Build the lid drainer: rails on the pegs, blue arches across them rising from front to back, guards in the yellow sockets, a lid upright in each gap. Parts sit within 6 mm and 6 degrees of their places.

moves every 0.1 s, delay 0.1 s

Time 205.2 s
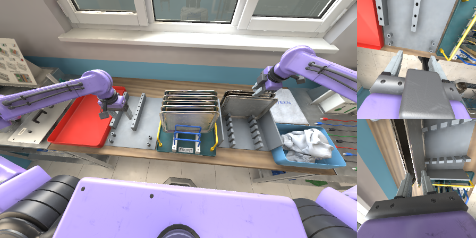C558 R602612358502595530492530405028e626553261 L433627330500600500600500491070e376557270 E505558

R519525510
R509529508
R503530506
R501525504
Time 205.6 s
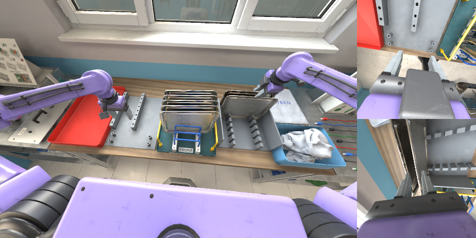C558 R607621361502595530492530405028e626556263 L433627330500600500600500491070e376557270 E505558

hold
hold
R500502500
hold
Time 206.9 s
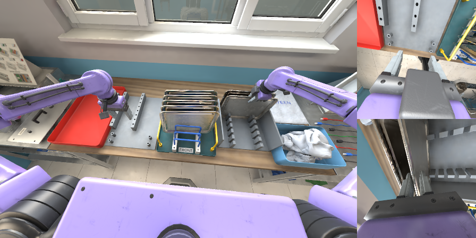C558 R607635365502595530492530405020e624560269 L433627330500600500600500491070e376557270 E505558

hold
R500500500500500500480
hold
hold
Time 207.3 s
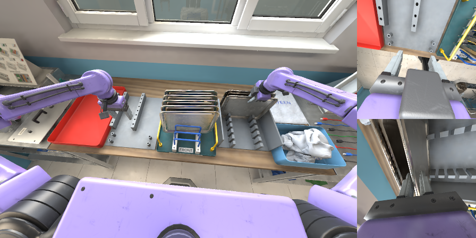C558 R607636365502595530492531405011e624560270 L433627330500600500600500491070e376557270 E505558

hold
R500498500
R500490500
R500478500e502497496
R500462499
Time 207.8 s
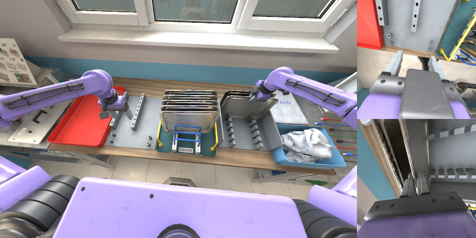C558 R607634365502595530492530405011e624559269 L433627330500600500600500491070e376557270 E505558

R500449499
R500440499
R500438499
R500438500
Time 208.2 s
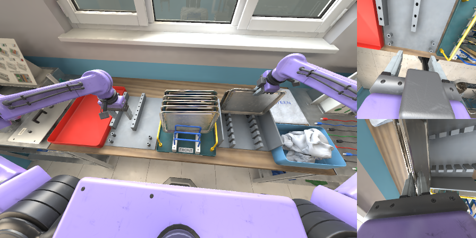C558 R607617365502595530492531405011e624555267 L433627330500600500600500491070e376557270 E505558

R500441500e496484497
R500450500
R499461500
R500476500
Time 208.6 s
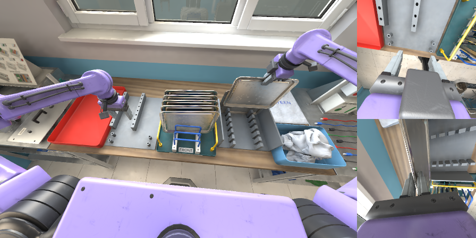C558 R607600365502595530492530405011e623550266 L433627330500600500600500491070e376557270 E505558

R499487500
hold
R500498500
hold
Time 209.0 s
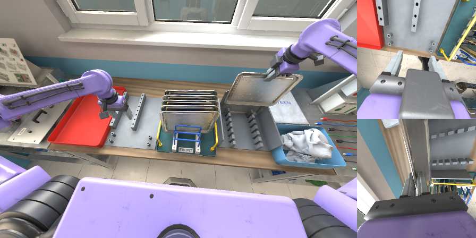C558 R607597365502595530492530405011e622549266 L433627330500600500600500491070e376557270 E505558

hold
R498499487
R496499474
R493499455
R490499440
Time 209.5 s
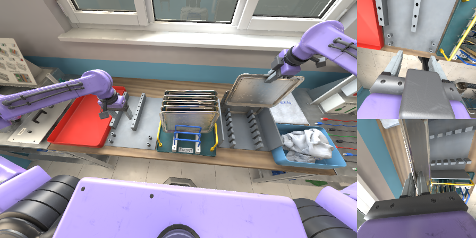C558 R606597358503595531492531405011e626549260 L433627330500600500600500491070e376557270 E505558

R489499430500500500500
R487499426
R487500425
R486501427
